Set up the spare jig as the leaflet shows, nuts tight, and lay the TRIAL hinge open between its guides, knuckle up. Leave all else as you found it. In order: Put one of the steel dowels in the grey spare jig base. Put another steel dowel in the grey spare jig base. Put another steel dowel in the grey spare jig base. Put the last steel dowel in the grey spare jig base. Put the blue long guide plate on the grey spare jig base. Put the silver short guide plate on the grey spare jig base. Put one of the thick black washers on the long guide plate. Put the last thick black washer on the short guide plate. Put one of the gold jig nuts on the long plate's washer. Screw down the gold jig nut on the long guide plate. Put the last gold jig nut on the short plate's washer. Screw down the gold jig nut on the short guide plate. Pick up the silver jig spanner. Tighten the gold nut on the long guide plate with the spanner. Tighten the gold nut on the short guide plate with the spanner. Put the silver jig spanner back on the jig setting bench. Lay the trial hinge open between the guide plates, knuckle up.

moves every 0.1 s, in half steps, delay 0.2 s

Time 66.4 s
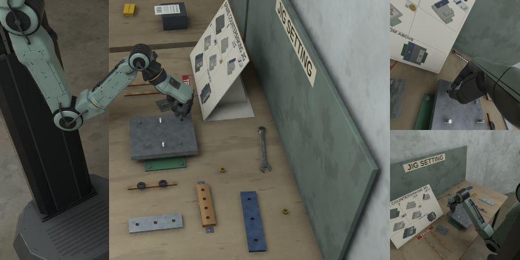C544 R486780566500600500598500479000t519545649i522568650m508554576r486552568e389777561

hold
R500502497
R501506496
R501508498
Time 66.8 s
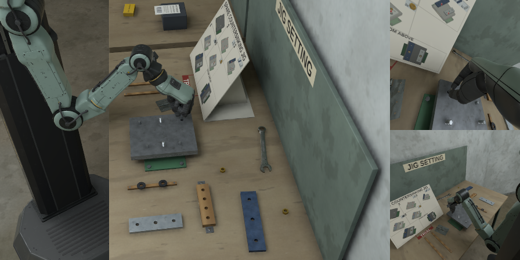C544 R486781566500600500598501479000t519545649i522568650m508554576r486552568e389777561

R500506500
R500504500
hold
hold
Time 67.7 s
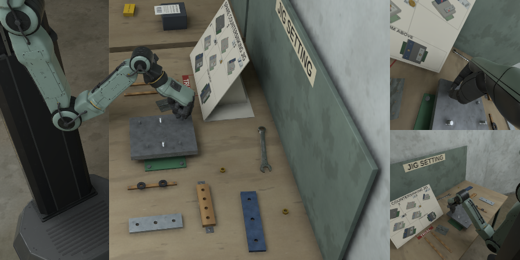C544 R487783565500600500598500479000t520545648i522568650m508554576r486552568e388777560

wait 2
R500502500
hold
R500504500
hold
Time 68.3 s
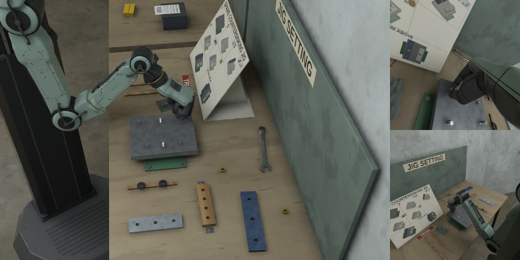C544 R487783565499600500598501479000t520545648i522568650m508554576r486552568e388777560

R500504500
hold
R500504500
hold
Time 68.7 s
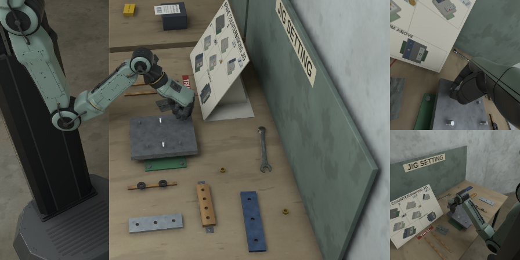C544 R487784565500600500598501479000t520545648i522568650m508554576r486552568e387777560

R500504500
R500504500
R498504499
hold
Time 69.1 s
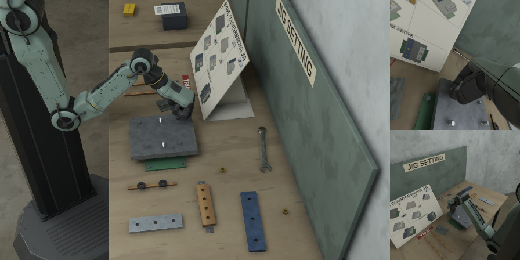C544 R487784565500600500598501479000t520544648i522568650m508554576r486552568e387777560

R500504500
hold
hold
hold
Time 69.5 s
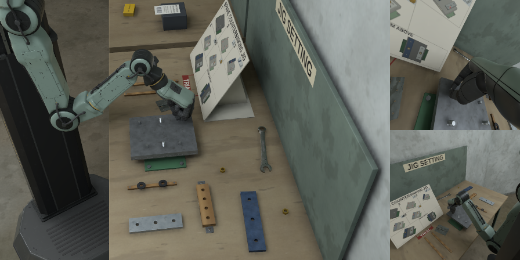C544 R487785565500600500598500479000t520544648i522568650m508554576r486552568e386777560

R499502502
R500500500
R502500501
R502498501
R500496497
R501498496
R500502497
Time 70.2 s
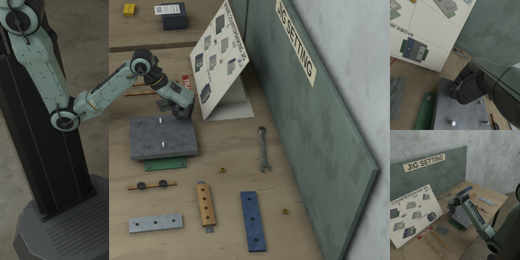C544 R487785565500600500598501479000t520544648i522568650m508554576r486552568e387777560

R500504500
R500504500
R500504500
hold
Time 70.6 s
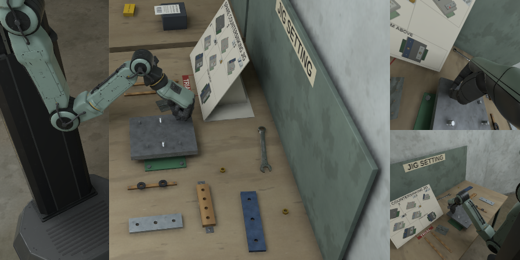C544 R487785565500600500598500479000t521544648i522568650m508554576r486552568e387777560

hold
R497500500t501511497
hold
R499500502
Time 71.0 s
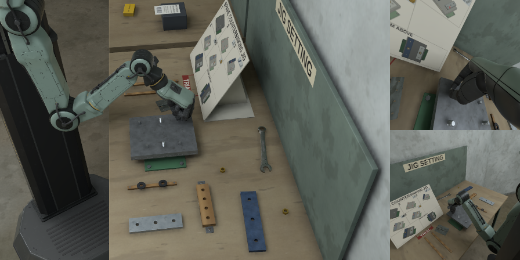C544 R486785565500600500598500479000t520544648i522568650m508554576r486552568e386777560

R497498503
R500498503
R502502501
hold
